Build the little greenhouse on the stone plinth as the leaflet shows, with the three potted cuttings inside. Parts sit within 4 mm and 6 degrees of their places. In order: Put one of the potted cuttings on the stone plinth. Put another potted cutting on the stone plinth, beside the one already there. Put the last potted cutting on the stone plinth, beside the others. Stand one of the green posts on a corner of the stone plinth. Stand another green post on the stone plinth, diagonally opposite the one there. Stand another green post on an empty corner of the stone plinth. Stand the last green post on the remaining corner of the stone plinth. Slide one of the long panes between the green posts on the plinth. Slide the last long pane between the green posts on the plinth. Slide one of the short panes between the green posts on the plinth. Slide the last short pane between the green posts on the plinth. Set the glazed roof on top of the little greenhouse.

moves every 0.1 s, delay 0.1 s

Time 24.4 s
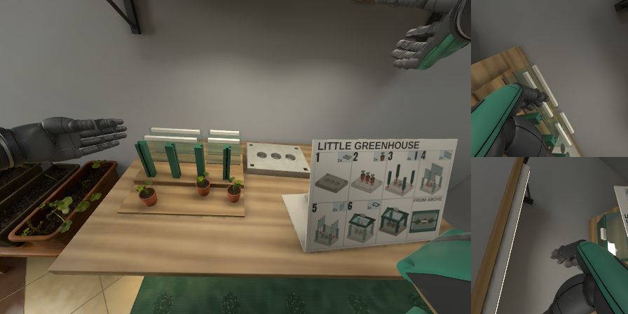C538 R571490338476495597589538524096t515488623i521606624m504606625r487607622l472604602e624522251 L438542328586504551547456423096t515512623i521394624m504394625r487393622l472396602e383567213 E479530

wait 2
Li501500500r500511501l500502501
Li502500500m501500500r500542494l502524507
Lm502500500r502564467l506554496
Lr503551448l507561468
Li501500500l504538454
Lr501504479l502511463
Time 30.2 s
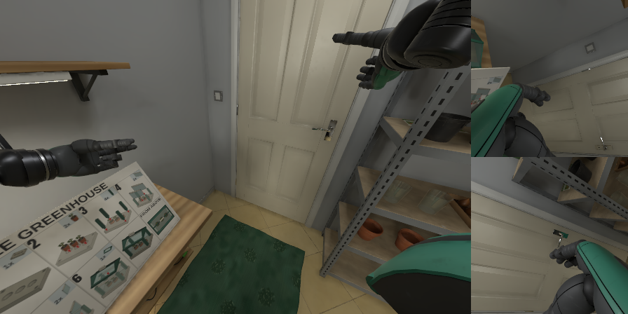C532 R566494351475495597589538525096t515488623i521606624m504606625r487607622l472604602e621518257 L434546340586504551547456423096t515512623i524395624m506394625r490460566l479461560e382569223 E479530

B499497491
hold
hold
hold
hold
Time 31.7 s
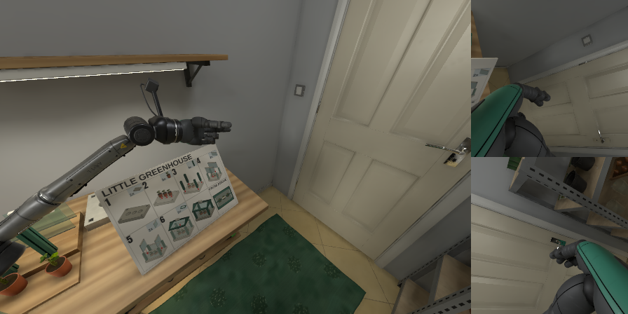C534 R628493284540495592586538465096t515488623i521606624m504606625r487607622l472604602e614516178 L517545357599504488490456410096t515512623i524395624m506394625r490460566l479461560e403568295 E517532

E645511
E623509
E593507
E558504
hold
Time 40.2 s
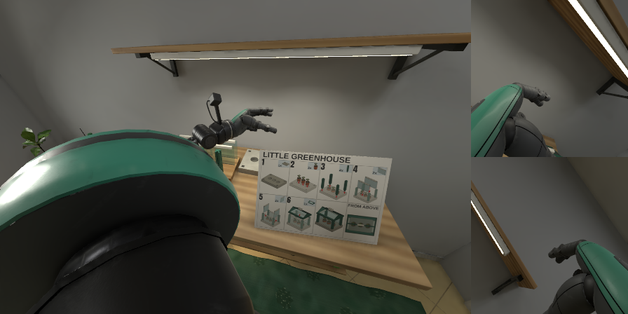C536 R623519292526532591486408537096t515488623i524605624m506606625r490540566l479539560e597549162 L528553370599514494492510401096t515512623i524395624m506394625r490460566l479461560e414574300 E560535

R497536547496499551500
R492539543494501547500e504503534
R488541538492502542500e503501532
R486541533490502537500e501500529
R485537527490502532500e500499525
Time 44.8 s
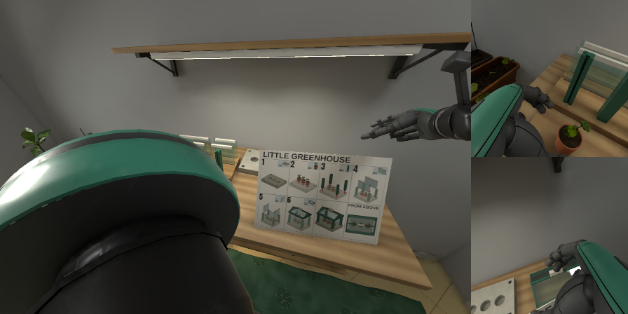C536 R596553348454567558578500562066t515506624i524587626m506587625r490540566l478539560e589533220 L402621391564570534547500412070t515495625i524411626m506410625r490460566l478461560e416583277 E560535

hold
L501501500t500498500i500501500m500503500
L507508503t500496500i500504500m500504500
L513515506
L516519509t500497500i500501500r500500499l500500499
L517519509t500487499i500505500m500507499r500500497l501500498
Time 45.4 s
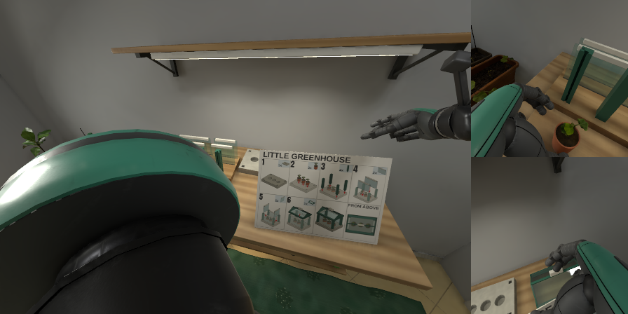C536 R596553348454567558578500562066t515506624i524587626m506587625r490540566l478539560e589533220 L405625393564569534547500412063t515492625i524414626m506414625r490460566l478461560e418586278 E560535

L516517509t500498500i500501500m500502500r500500499l500500499
L513514507t500503500m500499500r500500501
L507508504t500507500l500500501
hold
hold
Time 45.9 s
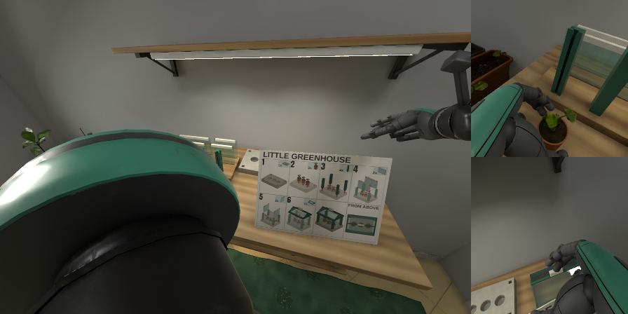C536 R596553348454567558578500562066t515506624i524587626m506587625r490540566l478539560e589533220 L411633396564569534547500412061t515491624i524415626m506415625r490460566l478461559e421588280 E560535

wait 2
Lt500496500i500502500m500503500
Lt500491500i500508500m500508500
Lt500487500i500511500m500512500
Lt500488500i500511500m500512500
Lt500499500i500501500m500501500
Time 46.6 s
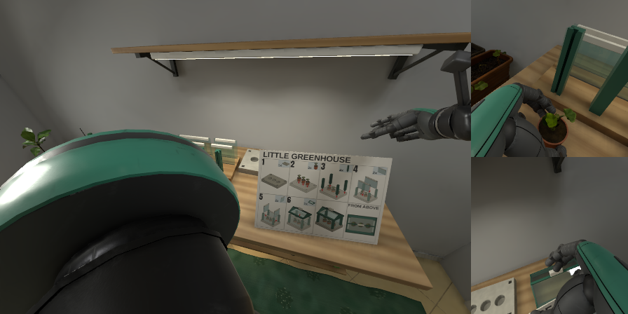C536 R596553348454567558578500562066t515506624i524587626m506587625r490540566l478539560e589533220 L411633396564570534547500412041t515481625i524425626m506425625r490460566l479461560e421588280 E560535

Lt500496499i500501499m500501499r500500498l500500499
Lt500490498i499503499m500503498r500500497l501500497
Lt501489498i499505499m500505499
L501498500t501488498i499507499m500507499r500500497l501499497
L500490500r500500497l501500497
L499479498i500507499r500500497
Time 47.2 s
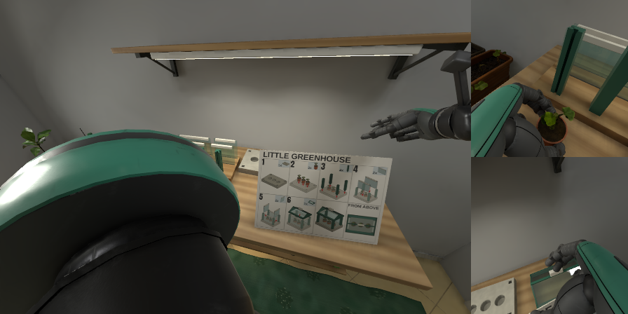C536 R596553348454567558578500562066t515506624i524587626m506587625r490540566l478539560e589533220 L412632396564569534547499412039t515480624i523426625m506425625r490460562l479460556e421588280 E560535

L497467492501501500500r500500497l500500498
L496458486501503500500r500500497l500500498
L494451482500505500500
L495447481500505500500r500499498l500499498
L502446481500506499500e492488487
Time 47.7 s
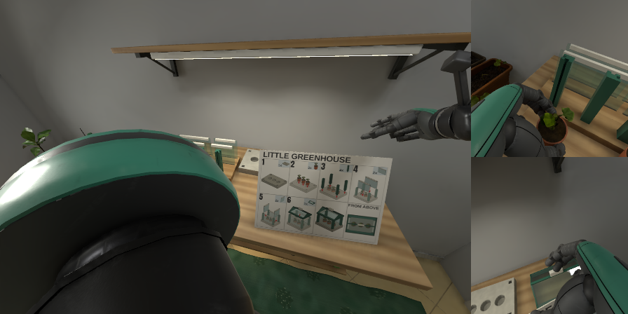C536 R596553348454567558578500562066t515506624i524587626m506587625r490540566l478539560e589533220 L410612390565570531543500410039t515480624i524426625m507426625r491460558l479461553e414580272 E560535

L512449483500507499500e499498493
L528458490500507500500t501488498r499499499l500499499e504505498
L542470497500507500500
L552482503500506499500
L555492507500506499500r500499499l500499500
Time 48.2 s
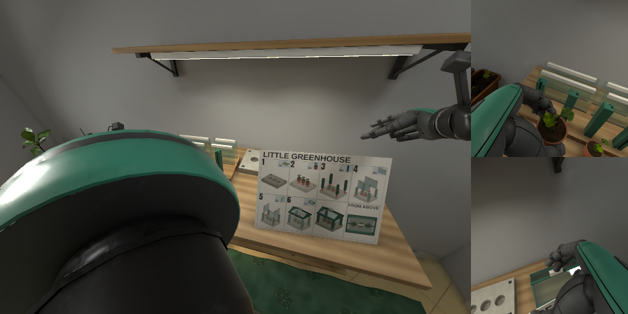C536 R596553348454567558578500562066t515506624i524587626m506587625r490540566l478539560e589533220 L423590384568570524533500405039t515480624i524427625m507426625r490458557l478459551e415581270 E560535

L556497509500506500500
L557498509500505500500
L557497509500505500500
L557497508500505500500
L557497508501505500500
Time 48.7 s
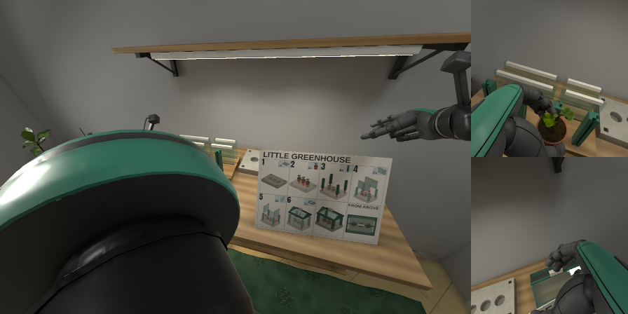C536 R596553348454567558578500562066t515506624i524587626m506587625r490540566l478539560e589533220 L453589388570570516523500403039t515480624i524427625m507426625r490458556l478458551e416583277 E560535

L556498509501505499500
L556498509500505500500
L556497509500505500500e504500530
L556497509500505500500e506499532
L556498508500505500500e509500534
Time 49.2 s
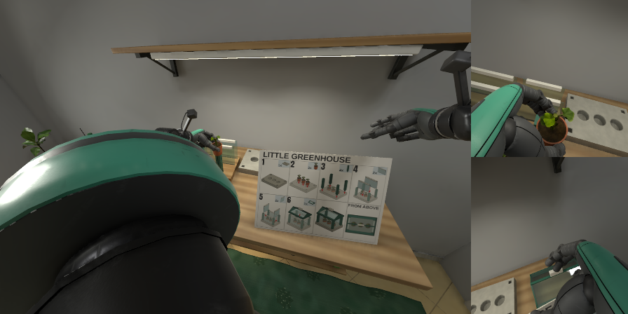C536 R596553348454567558578500562066t515506624i524587626m506587625r490540566l478539560e589533220 L484588392571570510514500401039t515480624i524427625m507426625r490458556l478458551e419584292 E560535

L556497508500505500500e512499536
L556498509500504500500e514498537
L557497509501504500500e517495538
L557497509501505500500e519493539
L556497509500505500500e521490540
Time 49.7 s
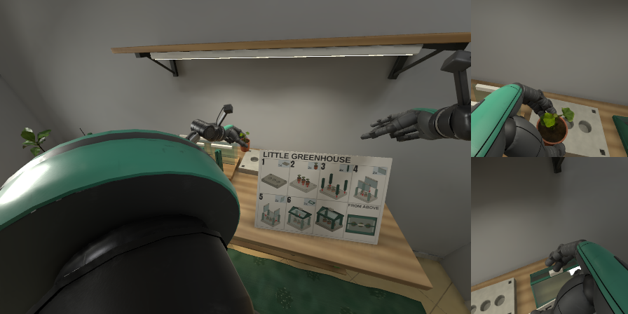C536 R596553348454567558578500562066t515506624i524587626m506587625r490540566l478539560e589533220 L514588396572570504505500400039t515480624i524427625m507426625r490458556l478458551e427582312 E560535

L555499509500505500500e523488539
L555504511500505499500e525486537
L552511514500505499500
L543523520500506500500
L534533524501506500500
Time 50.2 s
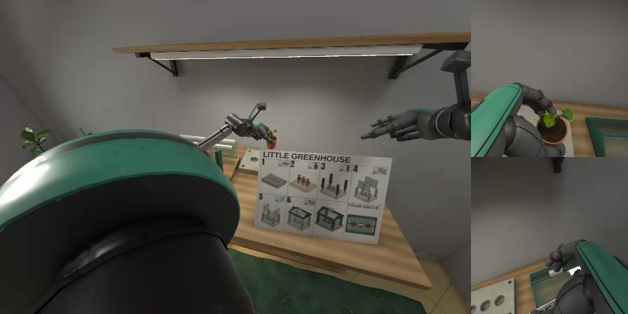C536 R596553348454567558578500562066t515506624i524587626m506587625r490540566l478539560e589533220 L543591402572569496495500400039t515480624i524427625m507426625r490458556l478458551e441574331 E560535

L522543526501505500500
L513548526500505500500
L508550525500505499500
L507547522500504499500
L504540514
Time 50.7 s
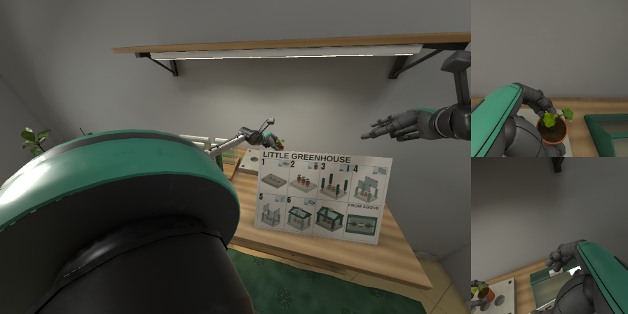C536 R596553348454567558578500562066t515506624i524587626m506587625r490540566l478539560e589533220 L552614415571569489485500401039t515480624i524427625m507426625r490458556l478458551e457577335 E560535

L502529507
L501517502501500500500
hold
L499500499500500500500
hold
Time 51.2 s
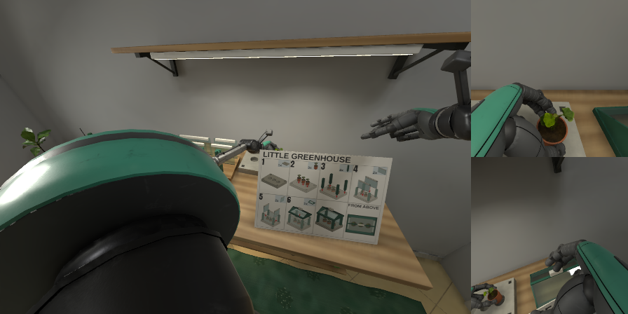C536 R596553348454567558578500562066t515506624i524587626m506587625r490540566l478539560e589533220 L553625418571570489484500401039t515480624i524427625m507426625r490458556l478458551e461580335 E560535

hold
L502502500500500503500
L503505500501500505500m499507498r500499499
L502508500
L501510500500500502500
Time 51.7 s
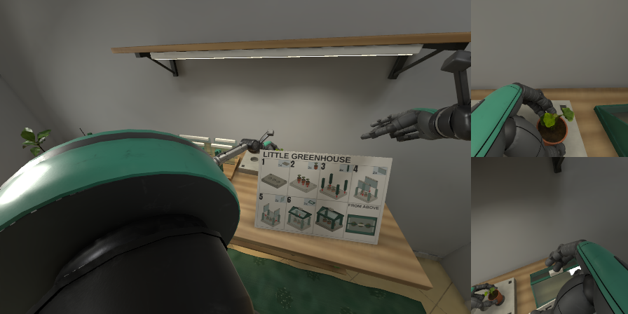C536 R596553348454567558578500562066t515506624i524587626m506587625r490540566l478539560e589533220 L554626418568572489484500401039t515480624i524427625m506426625r490457556l478458551e463580335 E560535

L500511500
L500510500
L500510500
L500509499
L500506499
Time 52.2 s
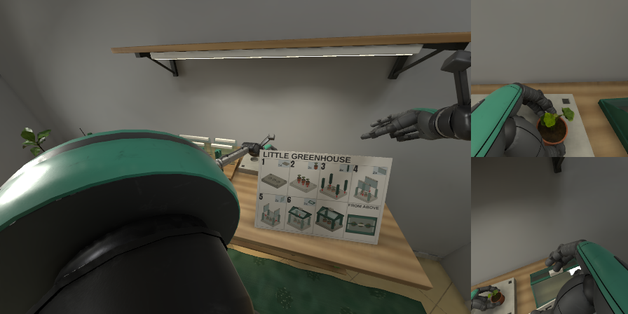C536 R596553348454567558578500562066t515506624i524587626m506587625r490540566l478539560e589533220 L554632418567573489484500401039t515480624i524427625m506426625r490457556l478458551e466581334 E560535

hold
hold
Lt501491499i499504500m500505499
L499500500t500497500i500501500m500502500
L498499500t500501500i500499500m500499500
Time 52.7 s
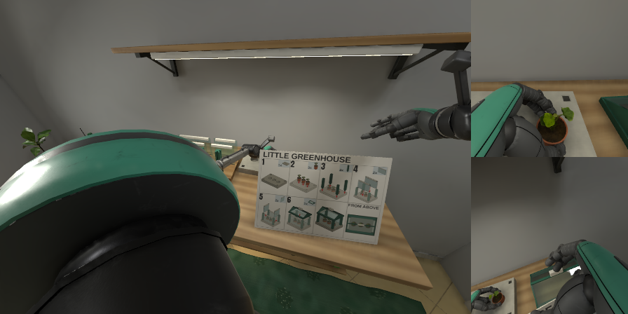C536 R596553348454567558578500562066t515506624i524587626m506587625r490540566l478539560e589533220 L554633418567573489484500401040t516481624i524426625m506426625r490457556l478458551e466581334 E560535

L497497501t500501500i500499500m500499500
L490490502t500502500i500498500m500498500
L483483503t500502500i500497500m500497500
L478476503t500505500i500494500m500494500r500501501l500501501
L478471502500499499500t500511500i500489500m500489500r500501502l500500503
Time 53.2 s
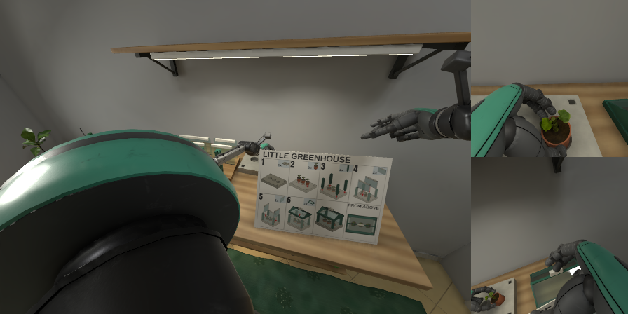C536 R596553348454567558578500562066t515506624i524587626m506587625r490540566l478539560e589533220 L547627419567573489484500401047t515484624i524422625m506422625r490457556l478458551e459579335 E560535

L485461501500496499500t500511500i500489500m500489500r500502506l500501504
L491452499500493500500i500492500r500501504l501502506
L489449496500490500500r500503504
L482453492500489499500r500502503l500500502
L469467486500489499500r500501503l500500502
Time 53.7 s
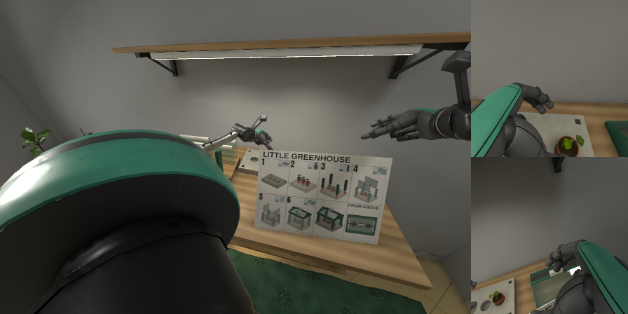C536 R596553348454567558578500562066t515506624i524587626m506587625r490540566l478539560e589533220 L540603418569573499498501400069t515495624i524411626m506411625r490461562l478460558e444570335 E560535

L457480482500489499500r500500502
L450489481500490499500r500500502
L448492481499490499500r500500502
L447494481499490500500r500499501l501501501
L447494480500491500500r500499501e476514458
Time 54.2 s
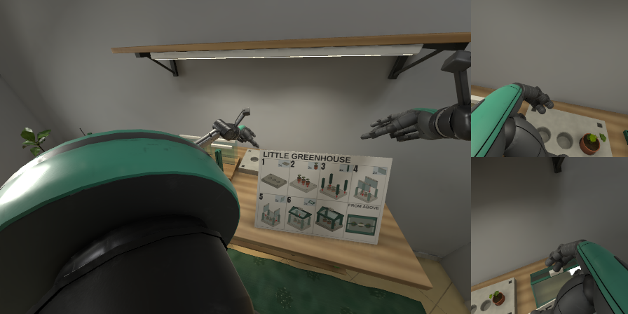C536 R596553348454567558578500562066t515506624i524587626m506587625r490540566l478539560e589533220 L515596409568572512517501401070t515495624i524411626m506411625r490461565l479461559e428577318 E560535

L448494480500491500500e478510458
L448494480500490499500e481508458
L448495480499490499500
L448495480499491499500
L448495481499491500500
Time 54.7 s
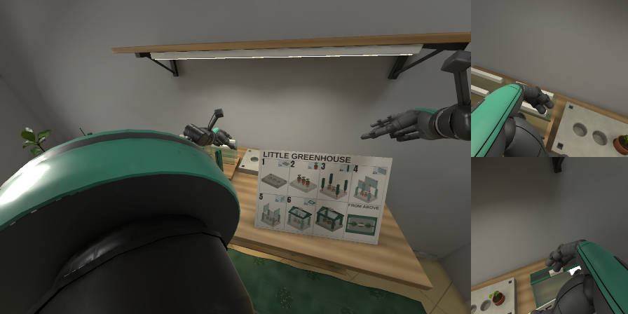C536 R596553348454567558578500562066t515506624i524587626m506587625r490540566l478539560e589533220 L488591400566571524534501406070t515495624i524411626m506411625r490460566l479461560e418581296 E560535

L448495480500490500500e490500458
L448495480500490499500e491497458
L448495480500490499500e496499459
L449496480500490499500e506508461
L450500481500490499500e511511464
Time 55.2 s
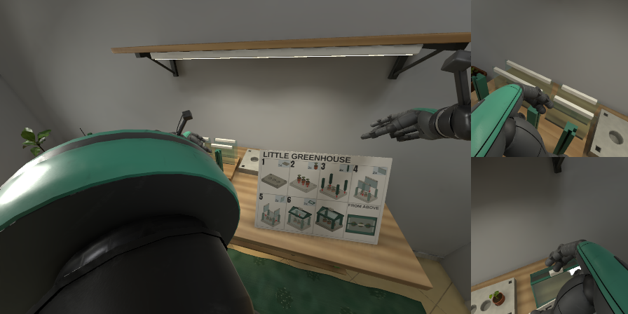C536 R596553348454567558578500562066t515506624i524587626m506587625r490540566l478539560e589533220 L460588390561570537551501414070t515495624i524411626m506411625r490460566l479461560e416582275 E560535

L456514483499489499500
L464529486500487500500
L478543491500487500500e518512474
L491550495500489499500e522516482
L500552499500491499500e527521489
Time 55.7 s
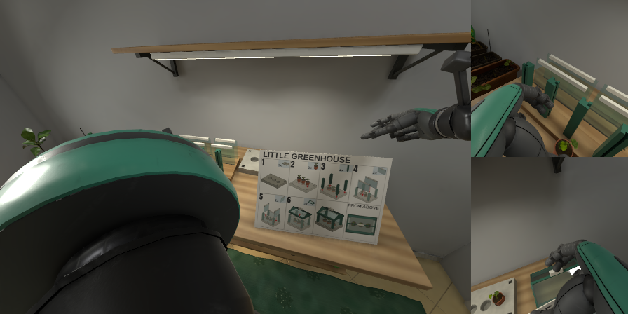C536 R596553348454567558578500562066t515506624i524587626m506587625r490540566l478539560e589533220 L444604385553570549568500426070t515495624i524411626m506411625r490460566l479461560e424588260 E560535

L503550502500492500500e526520495
L507537505500494500500e518514502
L508524507e513511506
L505512505e507507505
hold
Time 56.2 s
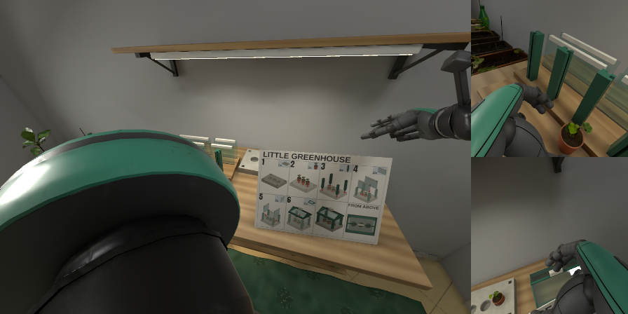C536 R596553348454567558578500562066t515506624i524587626m506587625r490540566l478539560e589533220 L446622387549569553574500432070t515495624i524411626m506411625r490460566l479461560e433596260 E560535

L500500500
L500499500
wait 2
L506507507
L511514513t500495500i500502500m500502500r500500499l500500499
L514518516t500498500r499500500
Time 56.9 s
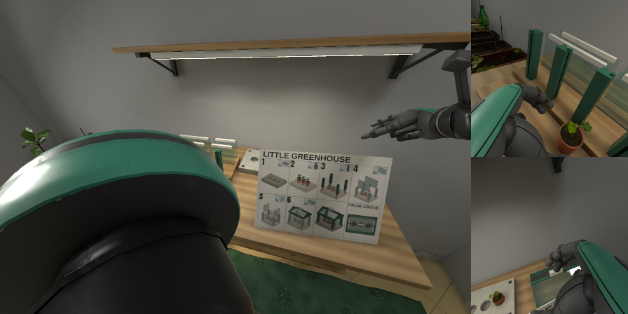C536 R596553348454567558578500562066t515506624i524587626m506587625r490540566l478539560e589533220 L448624389549569553574500432070t515495624i524411626m506411625r490460566l479461560e435598263 E560535

L513519515t500498500i500501500
L512517514t500493500i500503500m500504500r500500499l500500499
L510514511t500499500i500499500m500501500r500500501l500500501
L506508506t500495500i500503500m500503500r500499500l500500499
Lt499503500i500501500m501500500r500500501l500500501
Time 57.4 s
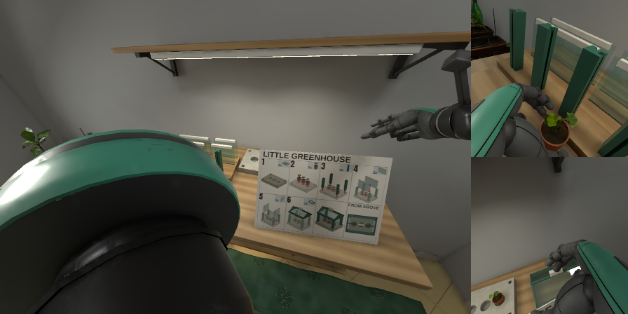C536 R595553348454567558578500562066t515506624i524587626m506587625r490540566l478539560e589533220 L454633396549569553574500432061t516490624i524413626m506414625r490460566l479461559e441602269 E560535

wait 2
Lt500501500
Lt500498500i500502500m499503500
Lt500492500i500508500m499509500
Lt500488500i500511500m500512500
Lt500489500i500512500m500512500
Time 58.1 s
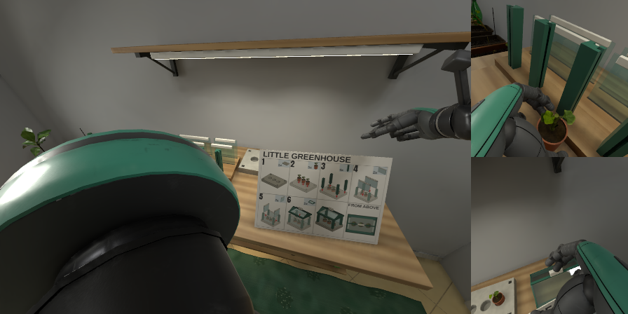C536 R595553348454567558578500562066t515506624i524587626m506587625r490540566l478539560e589533220 L454633396549569553574500432053t515487625i524419626m506420625r490460566l478461560e441602269 E560535

Lt500491500i500505500m500505500
Lt500502500i500506500m500500499
Lt500497499i500502499m500502499l501500499
Lt501491498i499504499m500505498r500500498l501500498
L500498500t501485498i499505499m500507499r500500497l501500497
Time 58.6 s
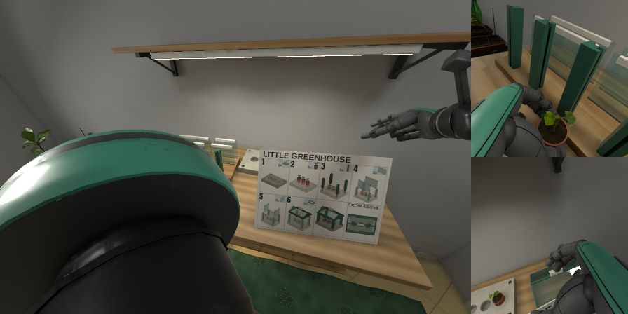C536 R595553348454567558578500562066t515506624i524587626m506587625r490540566l478539560e589533220 L454633396549569553574500432041t515483625i524427625m506426625r490460566l479461559e441602269 E560535

L500490500t501487498r500500497
L499480498t501487498i500507499m500508499r500500497l501500497
L498469493500502501500m500508498r500500497e485491496
L496460487500504500500r500500497l501500498e476484492
L494453483500506500500r500500497l500500498
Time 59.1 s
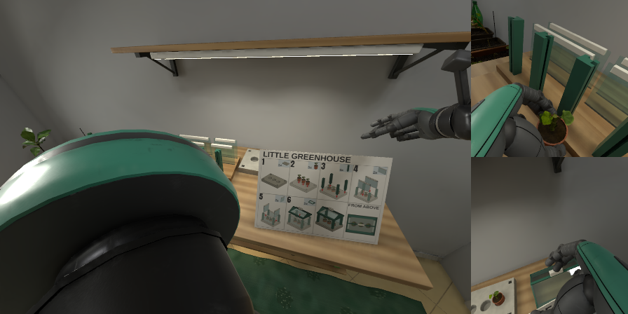C536 R595553348454567558578500562066t515506624i524587626m506587625r490540566l478539560e589533220 L453623394549570552572500431039t515481624i524427626m507427626r490460561l479461555e435599267 E560535

L494450482500507500500
L499448483500508500500r500499497l500499498
L508449486500509500500e474478499
L523456493500510500500e479484510
L536466501500510500500r499499499l500499499e487493523
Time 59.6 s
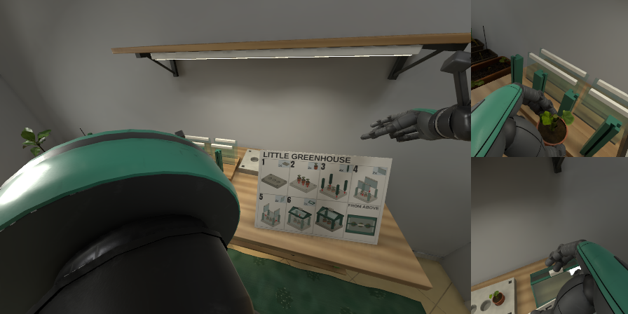C536 R596553348454567558578500562066t515506624i524587626m506587625r490540566l478539560e589533220 L455597385556570545562501422039t515481624i524428626m507427626r490460558l479460553e422588266 E560535

L546479509500509499500e496501532
L551489514500508499500e502505538
L553494516500508500500r500499499l500499499e506506541
L552497516500507500500e509505542
L552497517500507500500e511503542
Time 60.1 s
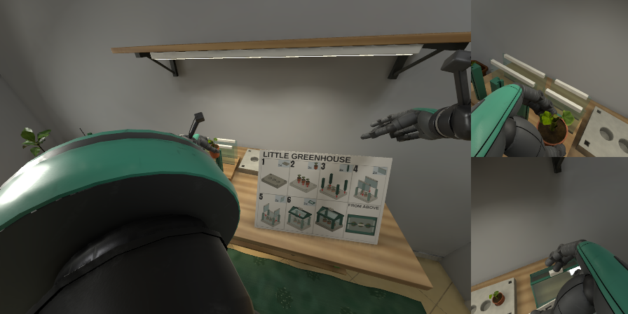C536 R595553348454567558578500562066t515506624i524587626m506587625r490540566l478539560e589533220 L480589390562570535549500413039t515481624i524428626m507427626r490459557l478459551e423590286 E560535

L552497517501507500500r500498499e514501542
L552497517501507500500e515498543
L552497516500507500500e517496543
L552497516500507500500e519494542
L552498517500507500500e521491540
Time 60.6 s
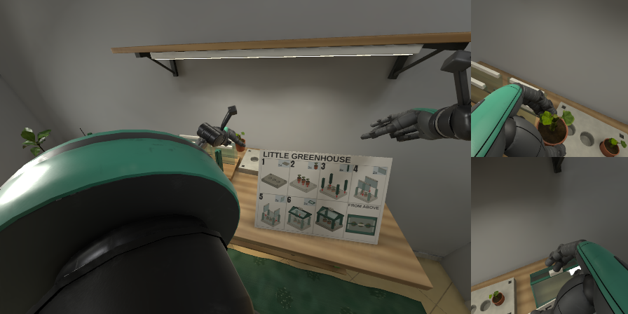C536 R596553348454567558578500562066t515506624i524587626m506587625r490540566l478539560e589533220 L508588399566570527538500407039t515481624i524428626m507427626r490457556l478458551e432589308 E560535

L550505520500507500500e522490537
L546513523501508500500e522491532
L538526525500508499500e520494524
L529535527500508499500
L518542527500508499500
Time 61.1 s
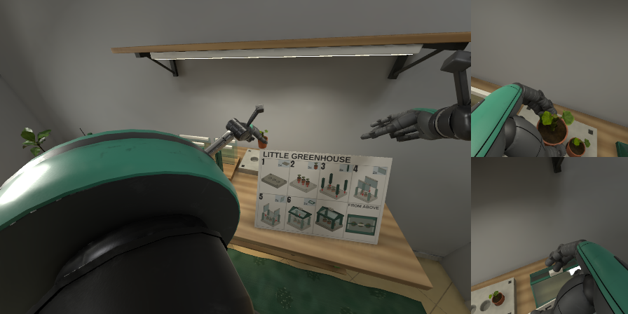C536 R595553348454567558578500562066t515506624i524587626m506587625r490540566l478539560e589533220 L532596410569570517525500403039t515481624i524428626m507427626r490457556l478458551e443584324 E560535

L511547526500508500500
L507548524501507500500
L505546521501505500500
L503538513500503499500
L501528505e508501502
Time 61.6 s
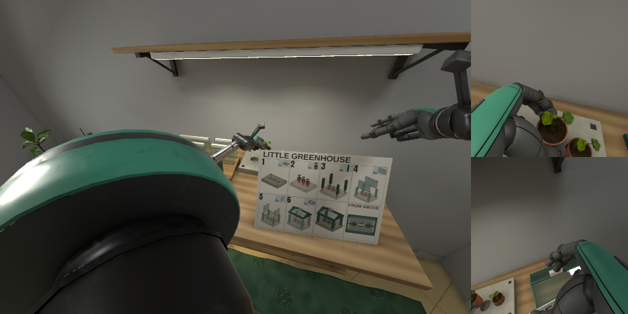C536 R596553348454567558578500562066t515506624i524587626m506587625r490540566l478539560e589533220 L538620422571570509513500401039t515481624i524428626m507427626r490457556l478458551e452584328 E560535

L500515501e503501500
hold
L500501499
hold
L500500500500500501500
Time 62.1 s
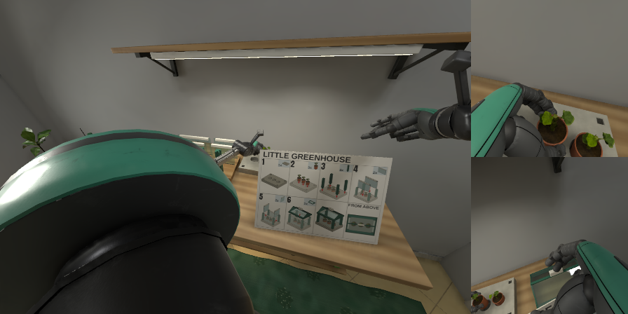C536 R596553348454567558578500562066t515506624i524587626m506587625r490540566l478539560e589533220 L538625423571569509512500401039t515481624i524428626m507427626r490457556l478458551e453584329 E560535

L501501500500500503500
L502503500501500505500
L502507500500500504500
L501508500500500502500
L500510500
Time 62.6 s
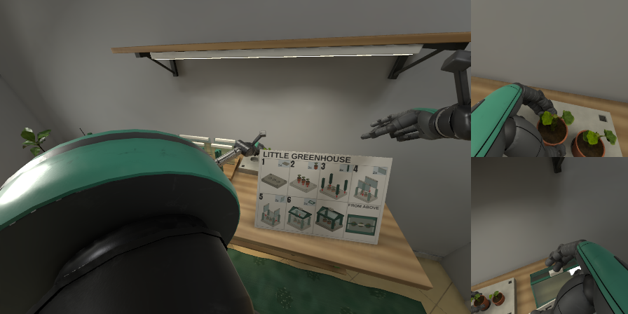C536 R596553348454567558578500562066t515506624i524587626m506587625r490540566l478539560e589533220 L539628423568573509512501401039t515481624i524428626m507427626r490457556l478458551e455585329 E560535

L500510500
L500510500
L500509499
hold
L500501500
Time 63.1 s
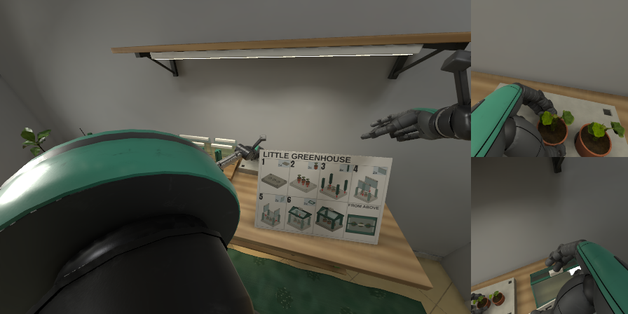C536 R595553348454567558578500562066t515506624i524587626m506587625r490540566l478539560e589533220 L539633423568573509512501401039t515481624i524427626m507427626r490457556l478458551e457586328 E560535

Lt502487498m499508497
hold
Lt501490498i499505499m500506498
Lt500497500i500502500m500502500
L499499500t499500500i500499500m501499500
